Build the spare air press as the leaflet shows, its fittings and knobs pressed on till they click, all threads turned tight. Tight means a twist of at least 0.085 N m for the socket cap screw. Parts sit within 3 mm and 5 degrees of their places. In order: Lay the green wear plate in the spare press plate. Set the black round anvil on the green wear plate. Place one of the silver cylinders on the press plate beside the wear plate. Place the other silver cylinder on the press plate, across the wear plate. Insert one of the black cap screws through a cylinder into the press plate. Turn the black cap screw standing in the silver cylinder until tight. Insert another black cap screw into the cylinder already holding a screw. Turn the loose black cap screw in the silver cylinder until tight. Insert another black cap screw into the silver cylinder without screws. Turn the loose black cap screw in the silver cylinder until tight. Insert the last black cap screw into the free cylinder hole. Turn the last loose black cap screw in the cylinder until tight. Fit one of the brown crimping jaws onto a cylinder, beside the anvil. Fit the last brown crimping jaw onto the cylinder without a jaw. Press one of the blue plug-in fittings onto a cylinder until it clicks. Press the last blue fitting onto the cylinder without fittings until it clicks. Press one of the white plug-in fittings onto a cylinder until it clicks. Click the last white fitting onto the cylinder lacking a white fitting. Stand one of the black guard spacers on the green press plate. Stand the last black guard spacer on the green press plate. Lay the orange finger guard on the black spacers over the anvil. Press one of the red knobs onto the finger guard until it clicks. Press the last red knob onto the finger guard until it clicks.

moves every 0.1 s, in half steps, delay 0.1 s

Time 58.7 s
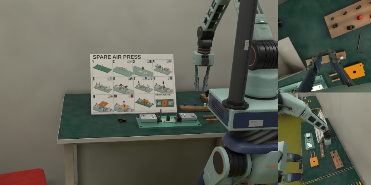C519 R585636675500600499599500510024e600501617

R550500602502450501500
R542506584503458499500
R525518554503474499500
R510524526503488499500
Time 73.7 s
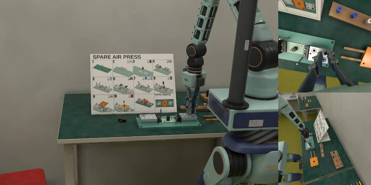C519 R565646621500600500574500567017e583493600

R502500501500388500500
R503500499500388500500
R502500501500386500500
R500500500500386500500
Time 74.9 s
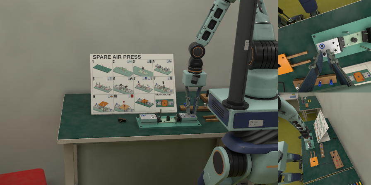C519 R565646621500600499403500477017e604498614

R500500500500406500483
R500500500500448500500
R500500500500486500500
hold
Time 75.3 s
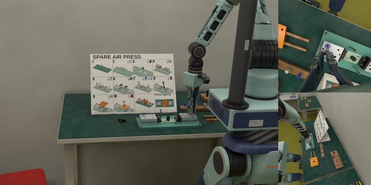C519 R565646621500600499429499429009e610501618

hold
R498500499500500500500
R498500499500518500500
R498500499500564500500
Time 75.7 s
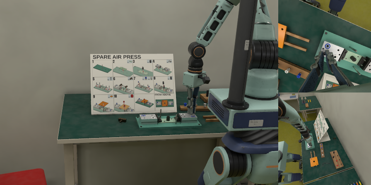C519 R565646621500600499428500430009e610501618

R498500499500600500500
R498500499500614500500
R499500497500616500500
R497500497500616500500
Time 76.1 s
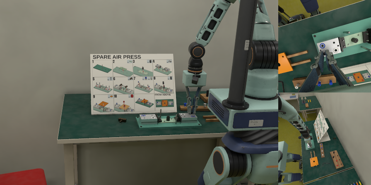C519 R565646621500600499400500496008e605498615

R497500497500618500500
R497500497500618500500
R497500497500618500500
R495500496500616500500
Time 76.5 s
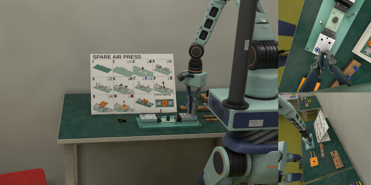C519 R566647621500600499434501575008e597495610

R495500496499616502500
R495500496501618503500
R495500496500618500500
R495500496500616500500
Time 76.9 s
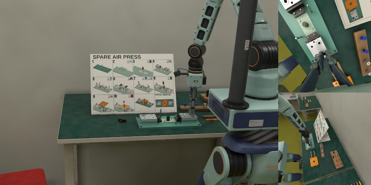C519 R566647621500600500516500599008e590493605

R495500496499616502500
R493500495499616502500
R493500495499618502500
R493500495499618502500
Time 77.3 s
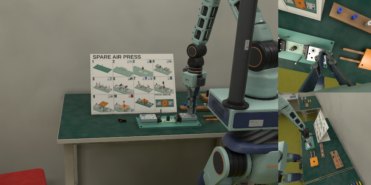C519 R566647621500600500586500551008e584493600

R493500495499614502500
R493500495499616502500
R493500495497618501500
R493500495497616501500
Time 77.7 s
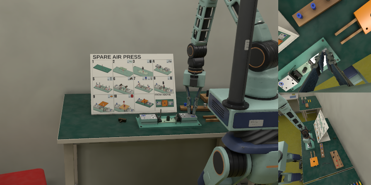C519 R566647622500600500594500467008e578493596

R493500495499618502500
R492502494499618502500
R492502494497616501500
R492502494497618501500
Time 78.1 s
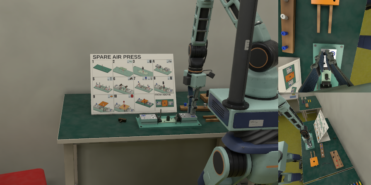C519 R566647622500600500534500406008e573494592

R492502494497618501500
R492502492497614501500
R492502492497614501500
R491502492497616501500
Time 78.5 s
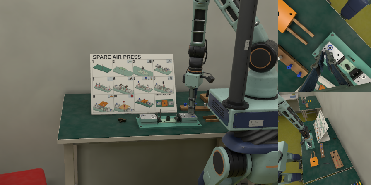C519 R566647622500600500449500414008e566495587

R491502492497598501500
R491502492497552501500
R491502492497516501500
hold
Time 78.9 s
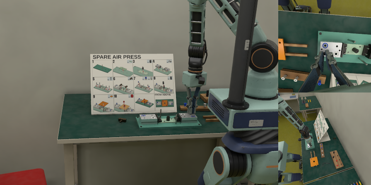C519 R566647622501600500411501455008e560498583

hold
R498500499500500500500
hold
hold
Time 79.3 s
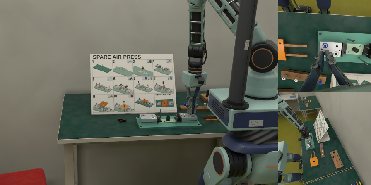C519 R566647622501600500411501455008e559498582

R498500499
R500500500500500500500
hold
hold
hold
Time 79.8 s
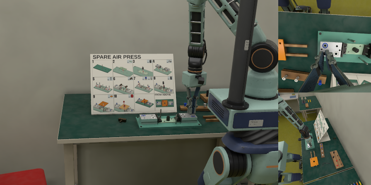C519 R566647622501600500411501455008e559498582

R500500500500500500510
R500500500500500500508
hold
hold
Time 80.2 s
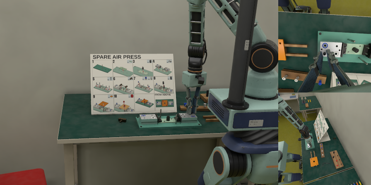C519 R566647622501600500411501455016e559498582

R500500500500494500500
R497498497498458504500
R492498492498414504500
R495498496500392500500
